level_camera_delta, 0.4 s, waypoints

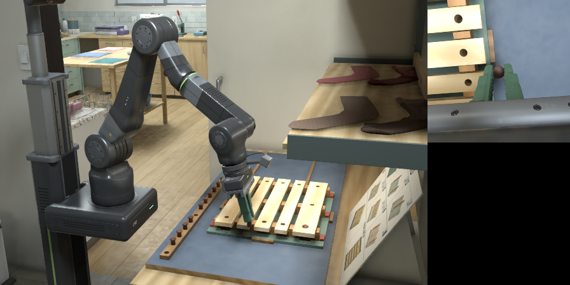R 82 589 1204, 24 97 -8, -30 0 -95, 15. Base. Camera 685, -1 30 95, 100 2 0

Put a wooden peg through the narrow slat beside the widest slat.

R584502527500500499485 B500500500
